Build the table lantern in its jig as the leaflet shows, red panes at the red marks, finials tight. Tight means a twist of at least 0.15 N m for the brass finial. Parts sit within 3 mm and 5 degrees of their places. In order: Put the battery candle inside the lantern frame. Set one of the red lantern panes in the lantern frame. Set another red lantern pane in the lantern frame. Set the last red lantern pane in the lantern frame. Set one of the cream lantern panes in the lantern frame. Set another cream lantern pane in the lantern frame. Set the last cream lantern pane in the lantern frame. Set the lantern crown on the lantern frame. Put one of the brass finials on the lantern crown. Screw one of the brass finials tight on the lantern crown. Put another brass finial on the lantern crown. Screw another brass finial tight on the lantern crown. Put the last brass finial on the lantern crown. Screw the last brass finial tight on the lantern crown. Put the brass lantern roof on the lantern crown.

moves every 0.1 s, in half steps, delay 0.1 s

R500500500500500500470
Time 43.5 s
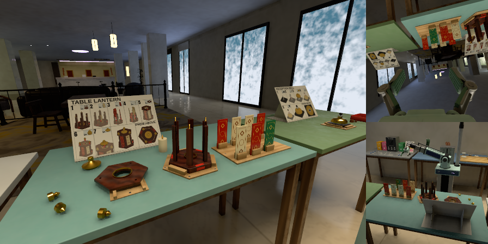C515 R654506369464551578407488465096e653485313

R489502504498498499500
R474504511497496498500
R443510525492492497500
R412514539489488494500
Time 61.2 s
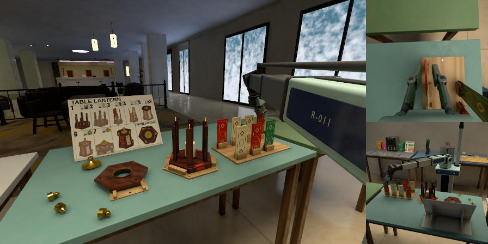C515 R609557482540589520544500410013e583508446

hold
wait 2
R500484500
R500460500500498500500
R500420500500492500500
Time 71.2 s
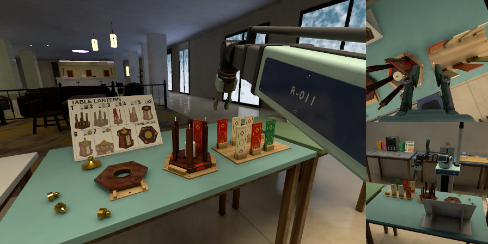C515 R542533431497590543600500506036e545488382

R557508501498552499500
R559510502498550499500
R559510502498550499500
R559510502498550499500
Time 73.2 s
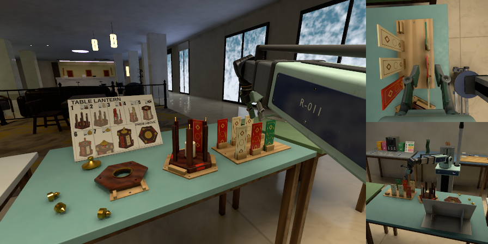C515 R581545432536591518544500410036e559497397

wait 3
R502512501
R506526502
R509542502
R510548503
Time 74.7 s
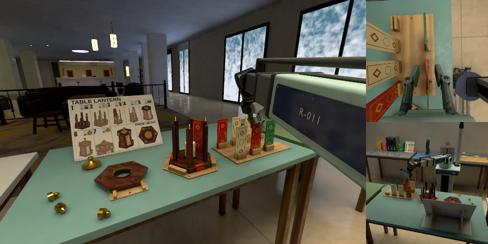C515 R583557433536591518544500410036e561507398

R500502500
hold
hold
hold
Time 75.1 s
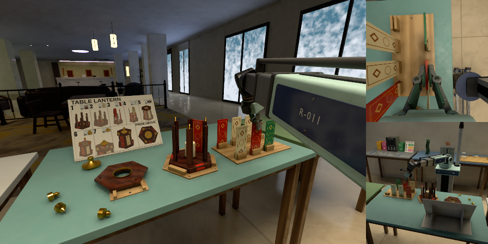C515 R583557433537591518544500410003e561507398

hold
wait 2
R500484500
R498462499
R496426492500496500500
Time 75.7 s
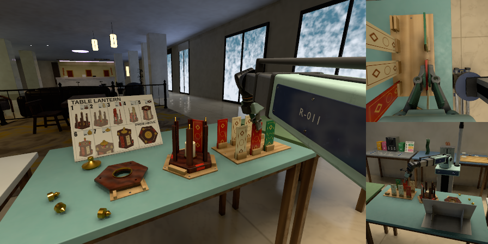C515 R583557433537591518544500410003e561507398

R493396482500490500500
R487378467500482500500
R481372453500474500500
R475374443500470500500
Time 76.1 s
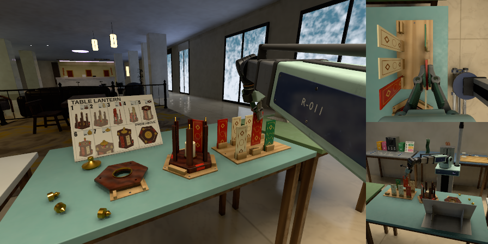C515 R582545432536591519547500412003e561495395

R468376440500466500500
R451382442500462500500
R429392448500460500500
R405412460500458500500
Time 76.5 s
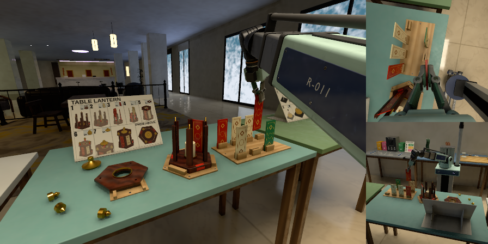C515 R577521422531591526564500423003e558477383

R383430471500458500500
R368452485500458500500
R361468494500460500500
R358482502500464500500
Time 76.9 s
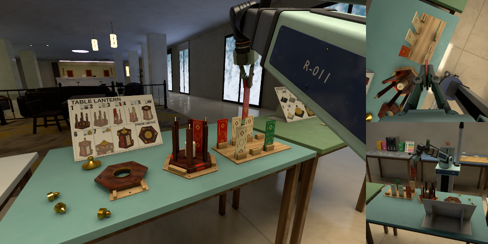C515 R560508416524591533580500440003e547467375

R356488503500464500500
R355492505499466502500
R354492507499466502500
R354494507499466502500
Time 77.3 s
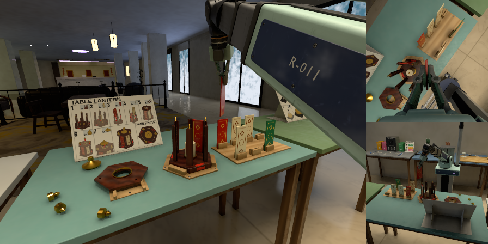C515 R536506416518591537591500458003e531465373

R354494507500464500500
R354494507500464500500
R357498506500466500500
R368504508499470502500
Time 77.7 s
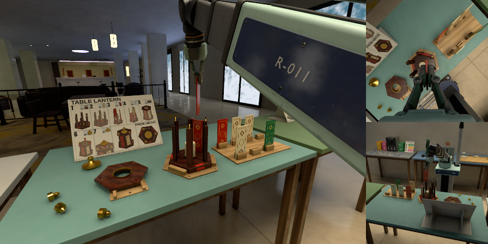C515 R512505418510591540597499476003e514463374

R386514504500474503500
R425526503500482503500
R459536501
R484538501
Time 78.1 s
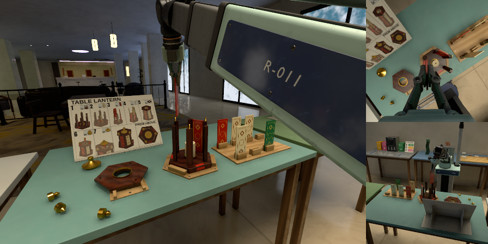C515 R492506418504591540600500491003e500464375

R496534499500498500500
R498522499
hold
hold
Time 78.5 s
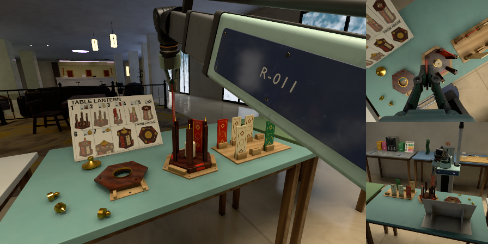C515 R491512418503591541600500493003e499469375

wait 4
R502502501
R502506501
R502510501
R502512501
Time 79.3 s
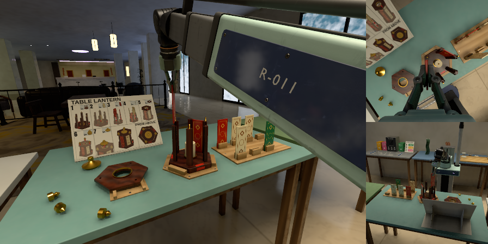C515 R491513419503591541600500493003e499470375

R500512500
R501510498
R501508498
hold
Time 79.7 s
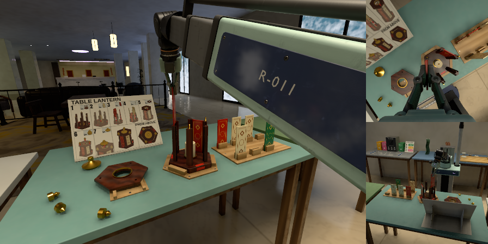C515 R491515419503591541600500493003e500472375

R500502500
hold
hold
R500514500
R500534500
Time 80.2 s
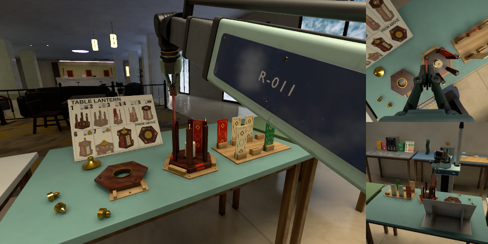C515 R491515419503591541600500493003e500472374

R500566500
R500594500
R500614500
R500622500
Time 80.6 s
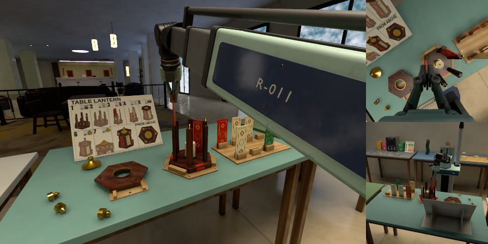C515 R491524419503591541600500493003e500480374

R501614498
R501600498
R501576498
R500554500
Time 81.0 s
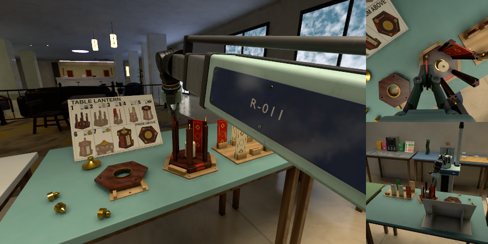C515 R491543419503591541600500493003e500496373

R500538500
R500528500
hold
hold
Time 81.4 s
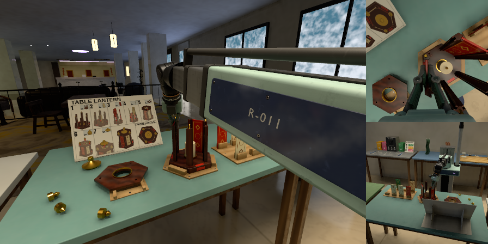C515 R491551419503591541600500493003e500503373

hold
R500502500500500500516
hold
R500500500
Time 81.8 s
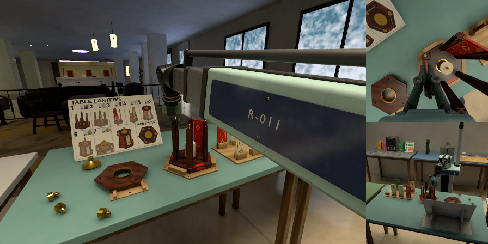C515 R491552419503591541600500493003e500503373

hold
R500496500
R500484497
R500464493
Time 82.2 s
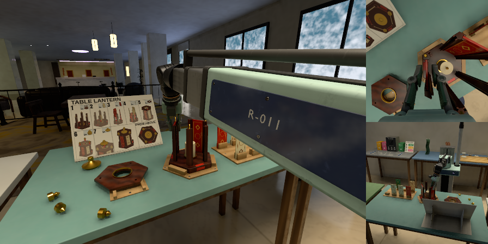C515 R491552419503591541600500493022e500503373

R506432492500506500500
R514408495500514500514
R531408509500526500500
R549422525500538500500
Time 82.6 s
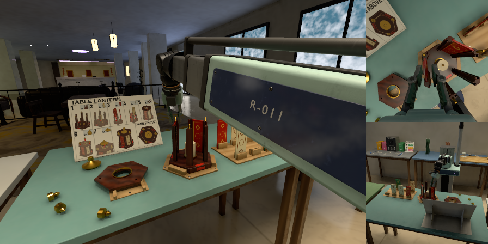C515 R492541418504591541599500489022e500496372

R566450538500544500500
R578474550501548498500
R585494553501548498500
R589504555501548498500
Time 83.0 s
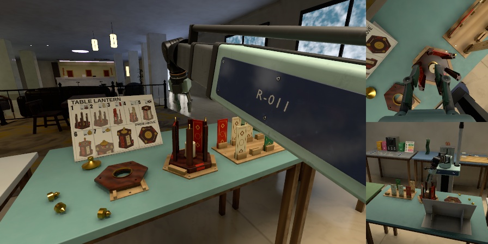C515 R503533424514591538594500465036e504487378

R592510558501548498500
R593514559501548498500
R593516559500548500500
R595518560500548500500
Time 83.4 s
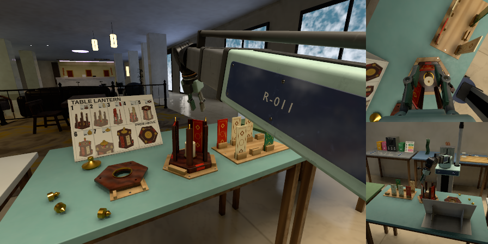C515 R518534433524591533581500441036e511488390

R595518560501548498500
R595522560501548498500
R592524558501546498500
R587526554501542498500
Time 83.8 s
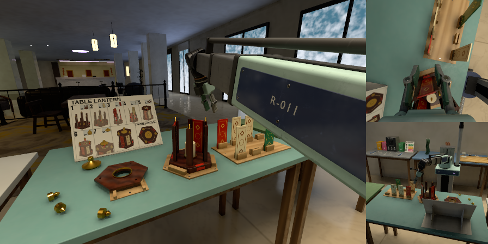C515 R534538443533591526562500421036e519490403

R570530543501534498500
R554532531500524500500
R532530517500514500500
R518526509
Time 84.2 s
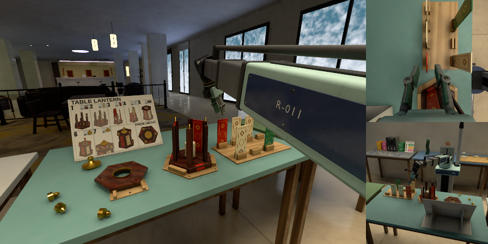C515 R544542450537591520547500412036e527494414

R506518505
hold
hold
hold
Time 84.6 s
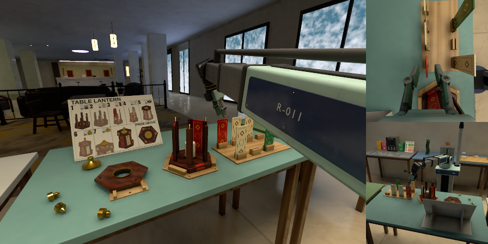C515 R546545451538591519544500410036e529497416

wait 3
R502514501
R504528501
R508542503
R509548504
R509546504
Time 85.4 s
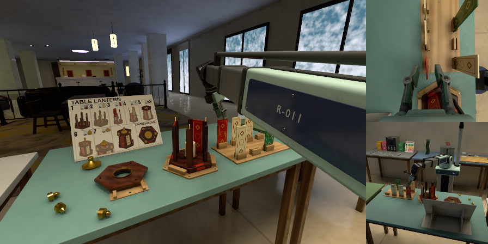C515 R547549451538591519545500410036e529500416

R509540504
R506528502
R504520501
hold
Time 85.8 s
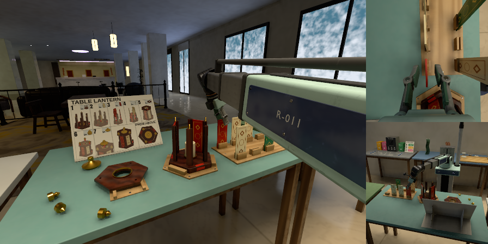C515 R548556452538591519544500410036e531506417

hold
hold
R500500500500500500464
hold
R500502500
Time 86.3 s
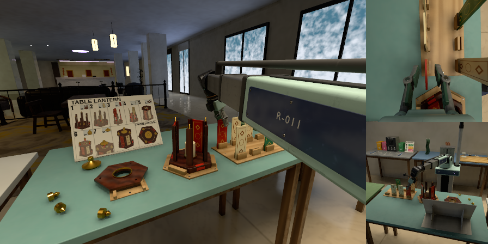C515 R549557452538591519544500410036e531507417

hold
hold
hold
hold
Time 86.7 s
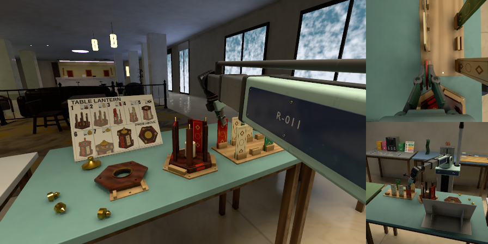C515 R549557452538591519544500410003e531507417

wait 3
R500482500
R500460500
R500424490
R499398474
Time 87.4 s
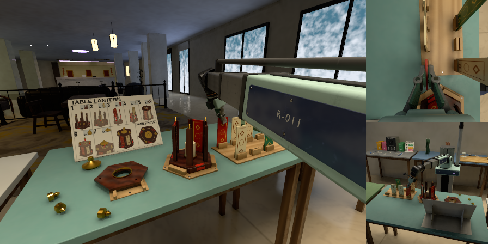C515 R549553452538591519545500410003e531505417

R499382452
R497380432
R492382418
R484388412
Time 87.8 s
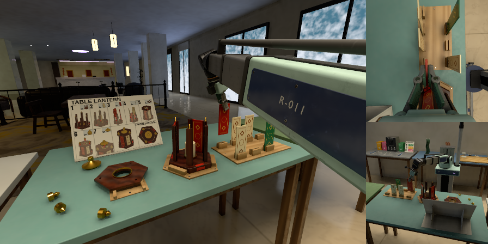C515 R548535444537591519545500411003e531490411

R471396407
R453406404
R433420403
R419432405
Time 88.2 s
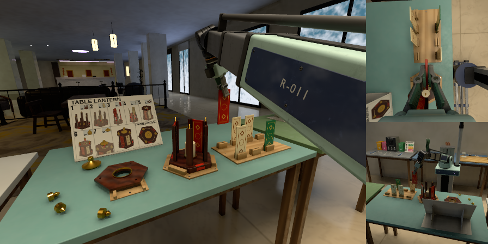C515 R543517429537591519545501411003e528475397

R406446408
R398456409
R397468414
R402476420
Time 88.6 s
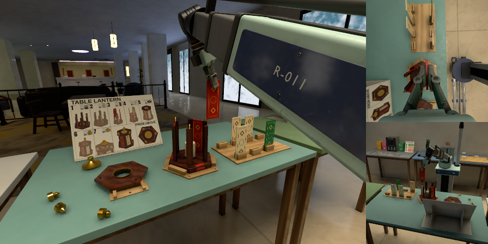C515 R528508414538591519545500411003e515467383

R422492438
R444508455
R468520476
R486524489
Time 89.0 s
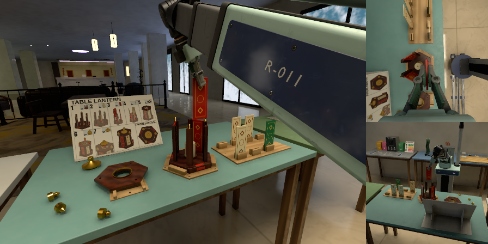C515 R515507403538591519545500410003e504465372

R495518496
hold
hold
R500502500
